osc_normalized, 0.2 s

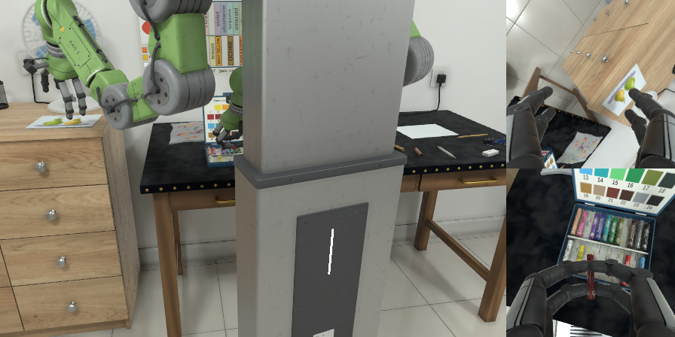R 487 -33 70, 46 4 -88, 5 -100 -1, 0, tips 18 -8 130, 18 4 131, -18 12 130, -18 -11 130. L 541 430 244, 43 11 -90, 79 43 44, 112, tips 18 64 147, 18 -64 147, -18 -64 147, -18 64 147. Base. Camera -681 342 506, 86 -33 -39, -36 -93 0

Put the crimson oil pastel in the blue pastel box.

[0.006, -0.263, 0.003, -0.014, 0.012, -0.187, 1.00, 0.000, 0.000, 0.000, 0.000, 0.006, 0.003, 0.000, 0.000, 0.000, 0.000, 0.000, 0.000, 0.000, 0.000, 0.000, 0.000, 0.000, 0.000, -0.78, 0.000, 0.000, 0.000, 0.000, 0.000, 0.000, 0.000, 0.000, 0.000, 0.000, 0.000, 0.000, 0.000, 0.000, 0.000]
